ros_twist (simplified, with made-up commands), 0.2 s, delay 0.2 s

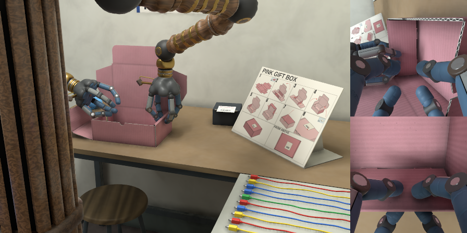R 658 -113 77, -1 4 -100, 74 -68 -4, 30, tips 0 -24 176, 20 -1 171, 0 25 175, -24 2 174. L 610 96 120, 0 -92 -40, -69 29 -66, 39, tips 0 29 179, 30 0 179, 0 -30 179, -30 0 179. Base. Camera -822 -729 626, 89 34 -32, 35 -94 -1

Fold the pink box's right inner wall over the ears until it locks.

right_twist: {linear: {x: 0.000, y: 0.000, z: 0.000}, angular: {x: 0.00, y: 0.00, z: 0.00}}
right_gripper: {position: 0.053}
right_thumb: {thumb_x: 0.000, thumb_y: 0.005, thumb_z: 0.002}
right_index: {index_x: 0.023, index_y: -0.001, index_z: 0.006}
right_middle: {middle_x: -0.006, middle_y: 0.010, middle_z: 0.003}
right_ring: {ring_x: -0.017, ring_y: 0.000, ring_z: 0.005}
left_twist: {linear: {x: 0.000, y: 0.000, z: 0.000}, angular: {x: 0.00, y: 0.00, z: 0.00}}
left_gripper: {position: 0.041}
left_thumb: {thumb_x: 0.000, thumb_y: 0.000, thumb_z: 0.000}
left_index: {index_x: 0.000, index_y: 0.000, index_z: 0.000}
left_middle: {middle_x: 0.000, middle_y: 0.000, middle_z: 0.000}
left_ring: {ring_x: 0.000, ring_y: 0.000, ring_z: 0.000}
cmd_vel: {linear: {x: 0.000, y: 0.000}, angular: {z: 0.00}}
